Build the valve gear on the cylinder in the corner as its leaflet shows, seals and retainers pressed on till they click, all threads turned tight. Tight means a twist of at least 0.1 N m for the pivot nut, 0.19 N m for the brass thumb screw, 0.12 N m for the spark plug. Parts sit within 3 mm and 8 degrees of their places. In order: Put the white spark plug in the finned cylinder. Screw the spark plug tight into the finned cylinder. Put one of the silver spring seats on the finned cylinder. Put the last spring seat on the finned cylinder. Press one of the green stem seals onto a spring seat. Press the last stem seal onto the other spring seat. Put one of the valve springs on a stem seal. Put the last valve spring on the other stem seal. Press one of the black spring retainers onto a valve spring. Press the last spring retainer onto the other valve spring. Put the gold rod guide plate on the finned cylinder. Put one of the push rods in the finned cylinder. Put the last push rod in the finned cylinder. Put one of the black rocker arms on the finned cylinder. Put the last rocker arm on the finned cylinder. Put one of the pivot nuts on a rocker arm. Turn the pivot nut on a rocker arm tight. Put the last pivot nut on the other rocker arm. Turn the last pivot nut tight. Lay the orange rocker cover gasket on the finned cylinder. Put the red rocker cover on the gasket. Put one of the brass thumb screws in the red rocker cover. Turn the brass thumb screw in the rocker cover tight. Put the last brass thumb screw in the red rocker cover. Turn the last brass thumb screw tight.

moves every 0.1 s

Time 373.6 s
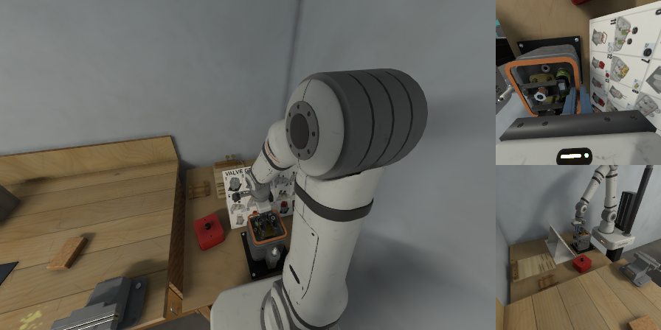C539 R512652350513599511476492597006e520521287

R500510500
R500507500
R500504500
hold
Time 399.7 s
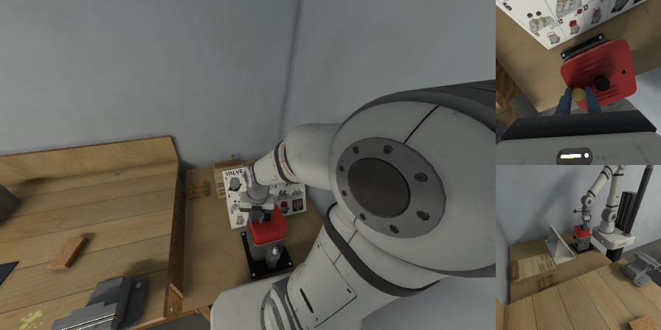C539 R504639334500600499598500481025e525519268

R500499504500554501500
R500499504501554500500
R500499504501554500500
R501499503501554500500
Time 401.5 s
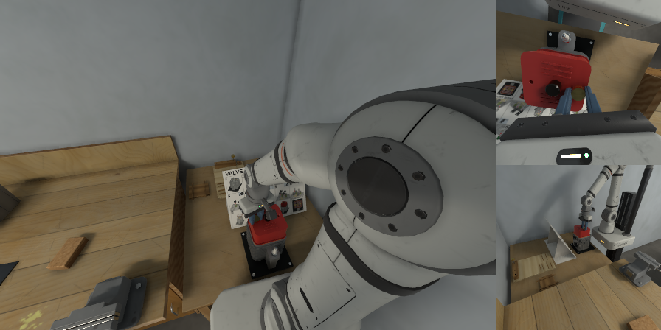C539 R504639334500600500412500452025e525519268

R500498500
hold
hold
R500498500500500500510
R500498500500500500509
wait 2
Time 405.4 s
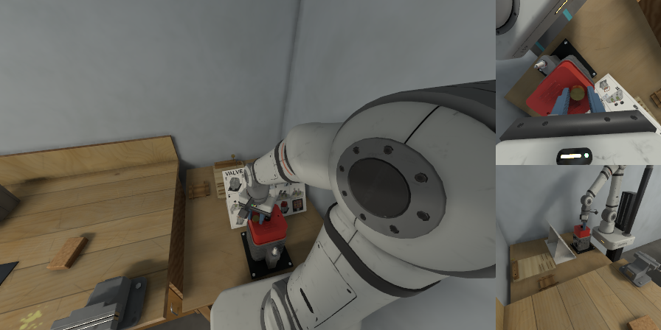C539 R504639334500600500409500541034e525519268

hold
hold
hold
hold
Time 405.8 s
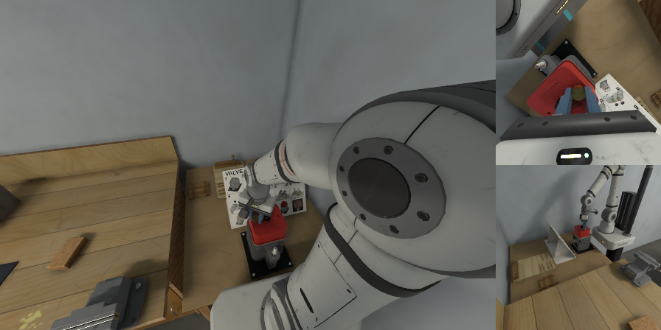C539 R504639334500600500409500541024e525519268

R499500501500513500500
R499500501500534500500
R499500501500550500500
R499500501500556500500
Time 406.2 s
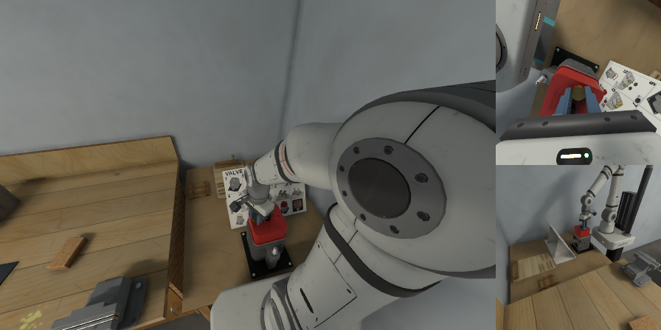C539 R504639334500600500441500581024e525519268

R498500501500558500500
R498500501500558500500
R498500502500557500500
R498500502500557500500
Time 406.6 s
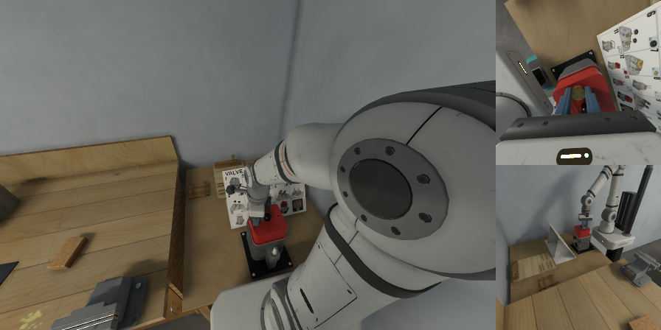C539 R504639334500600500519500598024e525519268

R498500502500557501500
R498500502500557501500
R498499502500557501500
R498499503500558501500
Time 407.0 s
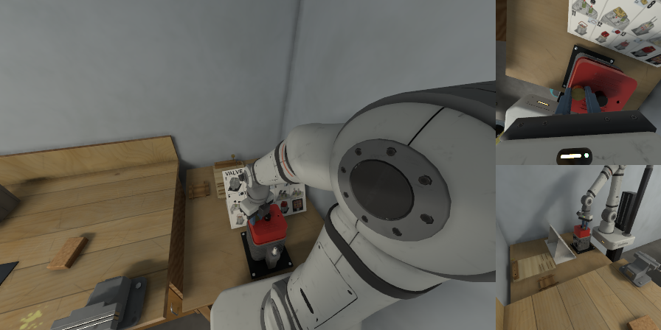C539 R504639334500600500579500561024e525519267

R499499503500558501500
R499499503500557501500
R499499503500557501500
R499499503500557501500
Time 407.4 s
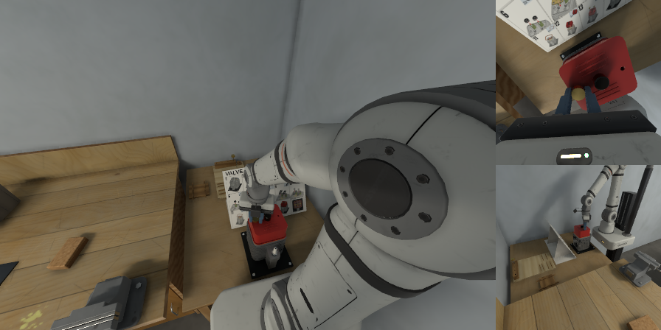C539 R504639334500600500599500483024e525519268

R499499503500557500500
R500499503500558500500
R500499503500558500500
R500499503500557500500
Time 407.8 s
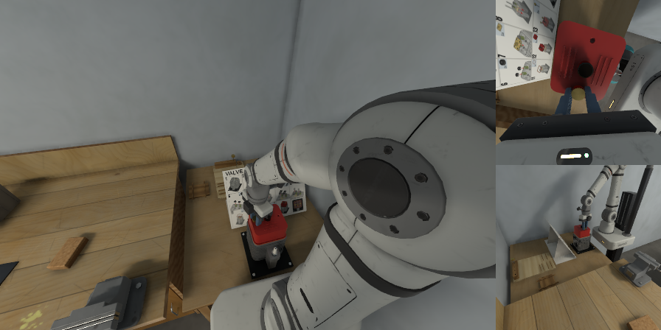C539 R504639334500600500545500411024e525519268

R500499503500557500500
R500499502500557500500
R500499502500557500500
R500499502500557500500
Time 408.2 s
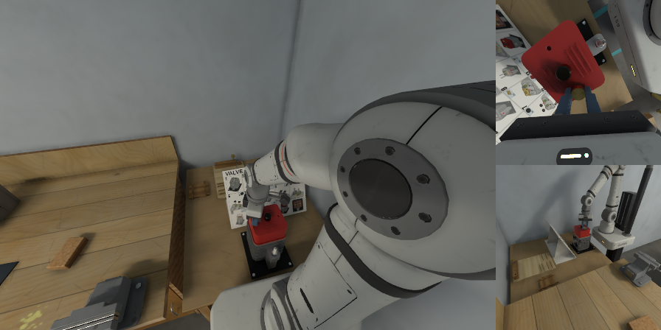C539 R504639334500600500466500406024e525519268

R500499502500557500500
R500499501500557500500
R500499501500545500500
R500499501500523500500
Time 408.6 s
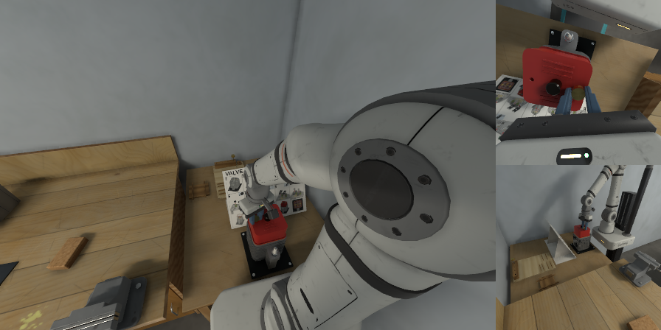C539 R504639334500600501413500450024e525519267

hold
R500499501500501500500
hold
hold
R500499501500500500510
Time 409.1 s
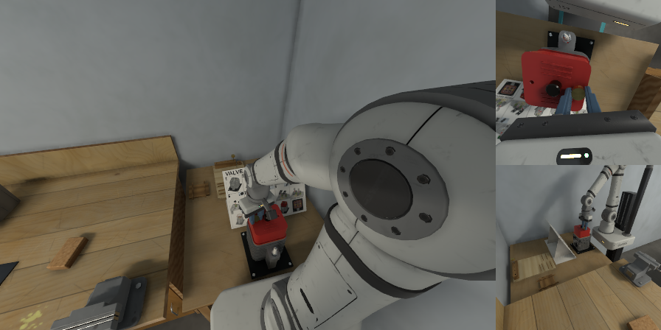C539 R504639334500600501412500452024e525519267

hold
hold
hold
R500500500500487500500
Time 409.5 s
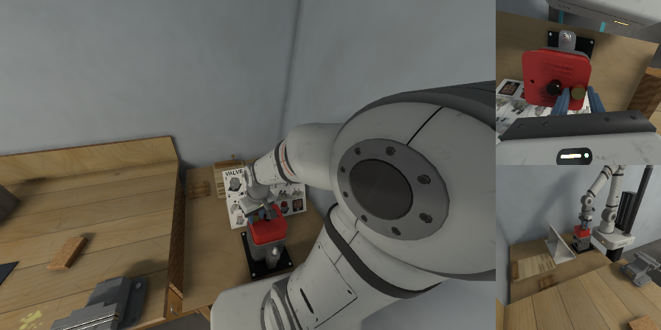C539 R504639334500600501413500451034e525519267

R500500500500466500500
R500500500500450500500
R500500500500444500500
R500500500500443500500
